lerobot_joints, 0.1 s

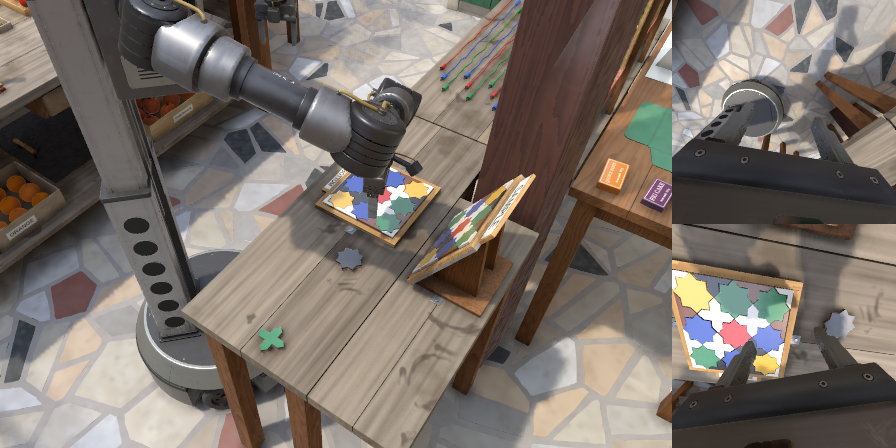R joints 69 33 -100 97 -70 -20 -4, 463 -238 911, 1 0 -100, -41 -91 0, 80. L joints 79 64 -111 131 -68 -23 45, 319 378 984, 0 0 -100, 95 -30 0, 80. Torso joints 914. Base. Camera 192 -1136 1879, 13 65 -75, 98 -19 0
{"right_j1.pos": 69.1, "right_j2.pos": 33.2, "right_j3.pos": -99.9, "right_j4.pos": 96.9, "right_j5.pos": -70.4, "right_j6.pos": -20.2, "right_j7.pos": -4.1, "right_grip.pos": 73, "left_j1.pos": 79.1, "left_j2.pos": 64.4, "left_j3.pos": -111.2, "left_j4.pos": 131.1, "left_j5.pos": -68.5, "left_j6.pos": -23.2, "left_j7.pos": 45.4, "left_grip.pos": 72, "t1.pos": 914.4, "forward.pos": 0.0, "left.pos": 0.0, "turn_left.pos": 0.0}

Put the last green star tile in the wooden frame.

{"right_j1.pos": 68.4, "right_j2.pos": 39.4, "right_j3.pos": -100.0, "right_j4.pos": 107.9, "right_j5.pos": -72.1, "right_j6.pos": -23.0, "right_j7.pos": 0.4, "right_grip.pos": 73, "left_j1.pos": 79.1, "left_j2.pos": 64.4, "left_j3.pos": -111.2, "left_j4.pos": 131.1, "left_j5.pos": -68.5, "left_j6.pos": -23.3, "left_j7.pos": 45.5, "left_grip.pos": 72, "t1.pos": 914.3, "forward.pos": 0.0, "left.pos": -0.1, "turn_left.pos": 0.0}
